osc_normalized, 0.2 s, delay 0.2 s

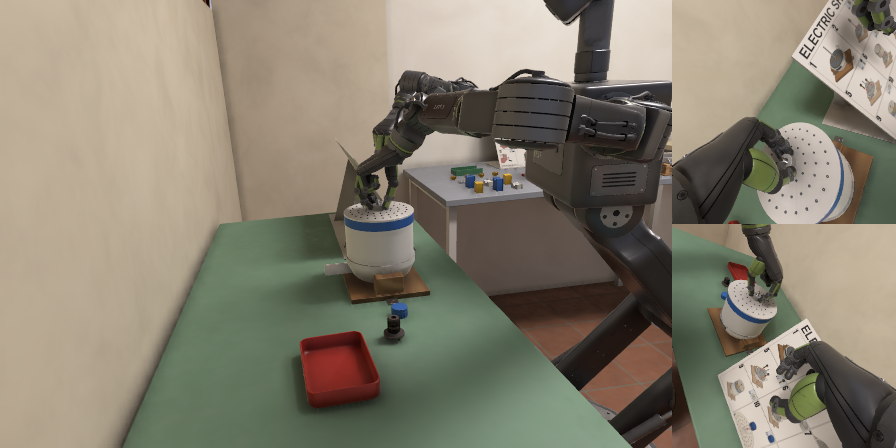R 429 -184 231, 1 1 -100, 73 69 1, 32, tips 15 23 124, 24 70 126, 6 71 125, -10 41 66, -21 39 59. L 484 69 186, 2 -3 -100, -90 43 -3, 14, tips 15 -32 124, 24 -60 126, 6 -62 125, -10 -43 56, -22 -42 51. Base. Camera 519 1033 457, 6 -95 -31, -100 -4 -7

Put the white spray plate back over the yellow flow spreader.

[0.003, 0.000, -0.001, 0.000, 0.000, 0.000, 0.32, 0.000, 0.000, 0.000, 0.000, 0.000, 0.000, 0.000, 0.000, 0.000, 0.000, 0.000, 0.000, 0.000, 0.000, 0.000, 0.000, 0.001, 0.012, 0.000, 0.000, 0.000, 0.66, -0.009, 0.077, 0.019, 0.004, -0.044, 0.011, 0.001, -0.047, 0.013, 0.000, 0.000, 0.000, 0.000, 0.000, 0.000, 0.000, 0.000, 0.000]
